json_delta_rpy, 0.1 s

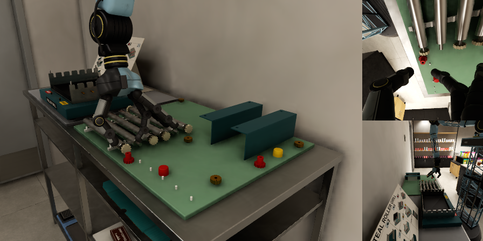R 279 -392 87, -17 -24 -96, 81 -58 0, 42, tips 0 -34 176, 30 125 157, 0 31 179, -30 125 157. Base. Camera -227 -853 384, 81 47 -36, 50 -86 0

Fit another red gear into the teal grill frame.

{"arm": {"position": {"x": 0.0, "y": -0.1, "z": -8.5}, "grip": 0.18, "thumb": {"thumb_x": 0.0, "thumb_y": 3.0, "thumb_z": 0.0}, "middle": {"middle_x": 0.0, "middle_y": -3.2, "middle_z": 0.0}}}
